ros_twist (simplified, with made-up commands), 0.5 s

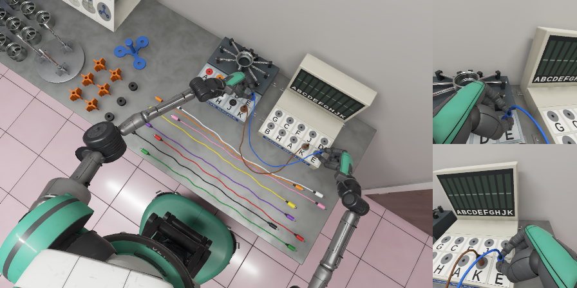R 627 -268 902, 11 66 -74, 99 -15 2, 1, tips 16 35 124, 16 58 126, 7 45 63, -10 43 56, -22 41 51. L 684 55 903, 12 -67 -73, -99 -14 -4, 2, tips 16 -35 124, 16 -59 125, 6 -45 63, -11 -43 56, -22 -42 51. Base. Camera 275 -58 1877, 18 12 -98, 54 -84 0

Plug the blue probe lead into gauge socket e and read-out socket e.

right_twist: {linear: {x: -0.001, y: 0.000, z: -0.007}, angular: {x: 0.00, y: 0.00, z: 0.00}}
right_gripper: {position: 0.000}
right_thumb: {thumb_x: 0.000, thumb_y: 0.003, thumb_z: -0.001}
right_index: {index_x: 0.000, index_y: 0.000, index_z: 0.000}
right_middle: {middle_x: 0.000, middle_y: 0.000, middle_z: 0.000}
right_ring: {ring_x: 0.000, ring_y: 0.000, ring_z: 0.000}
right_little: {little_x: 0.000, little_y: 0.000, little_z: 0.000}
left_twist: {linear: {x: 0.002, y: 0.000, z: -0.016}, angular: {x: 0.00, y: 0.00, z: 0.00}}
left_gripper: {position: 0.000}
left_thumb: {thumb_x: 0.003, thumb_y: -0.032, thumb_z: -0.016}
left_index: {index_x: 0.008, index_y: 0.030, index_z: -0.017}
left_middle: {middle_x: 0.000, middle_y: 0.000, middle_z: 0.000}
left_ring: {ring_x: 0.000, ring_y: 0.000, ring_z: 0.002}
left_little: {little_x: 0.000, little_y: 0.000, little_z: 0.000}
cmd_vel: {linear: {x: 0.000, y: 0.000}, angular: {z: 0.000}}
